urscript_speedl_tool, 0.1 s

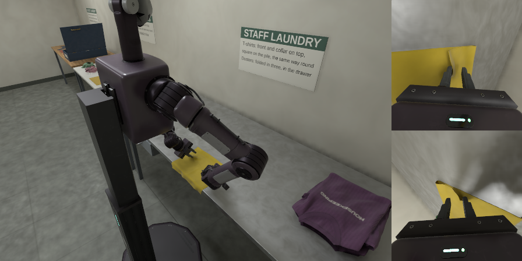R 84 862 897, 22 69 69, -61 65 -46, 29. L -51 860 1084, 52 76 39, 61 -65 45, 23. Base. Camera 1693, -2 54 84, 100 4 0

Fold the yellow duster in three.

speedl(in_tool([-0.035, 0.023, -0.082, 0.06, -0.01, -0.03]), a=5) # right
rq_move(182) # right
speedl(in_tool([-0.006, -0.019, -0.089, -0.09, -0.20, 0.03]), a=5) # left
rq_move(186) # left
set_base([0.000, 0.000, 0.00])
